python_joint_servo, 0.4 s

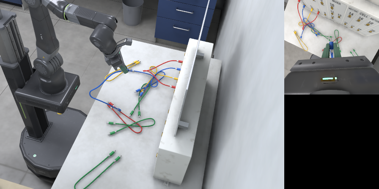R joints 12 11 75 18 75 -44, 520 -92 1198, 39 23 -89, 50 -87 0, 12. Torso joints 430. Base. Camera 805 -1040 2190, -13 64 -76, 96 27 6
arm.servo_j([0.207, 0.186, 1.313, 0.316, 1.301, -0.762])
arm.gripper.move(0.012)
torso.move(0.430)
base.move(0.000, 0.000, 0.000)

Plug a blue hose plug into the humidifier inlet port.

arm.servo_j([0.282, 0.218, 1.278, 0.311, 1.296, -0.757])
arm.gripper.move(0.000)
